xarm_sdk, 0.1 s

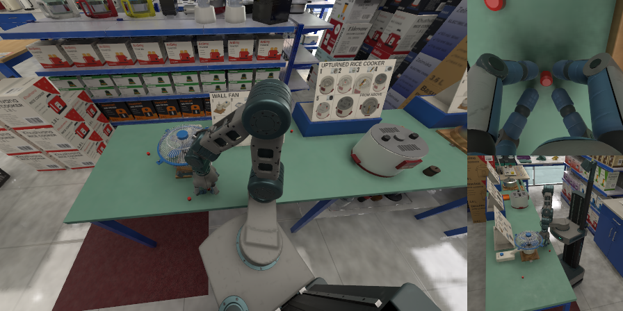R 368 71 885, 4 -3 -100, 34 -94 4, 31, tips 0 -24 157, 25 0 158, 0 25 158, -25 0 157. Base. Head -28 51. Camera 8 128 1550, 56 -30 -78, -47 -88 0
arm.set_servo_cartesian([368.5, 70.7, 885.4, 177.8, -1.8, 19.8])
arm.set_gripper_position(162)
arm.move_thumb(0.0, -24.2, 157.4)
arm.move_index(25.4, 0.0, 157.5)
arm.move_middle(0.0, 25.4, 157.5)
arm.move_ring(-25.2, 0.0, 157.3)
base.move(0.0, 0.0, 0.0)
head.move(-28.0, 50.9)

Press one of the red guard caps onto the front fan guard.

arm.set_servo_cartesian([370.7, 71.0, 881.0, 178.0, -2.2, 19.8])
arm.set_gripper_position(114)
arm.move_thumb(0.0, -19.2, 157.4)
arm.move_index(20.4, 0.0, 157.5)
arm.move_middle(0.0, 20.4, 157.5)
arm.move_ring(-20.2, 0.0, 157.3)
base.move(0.2, 0.0, 0.0)
head.move(-27.9, 50.9)
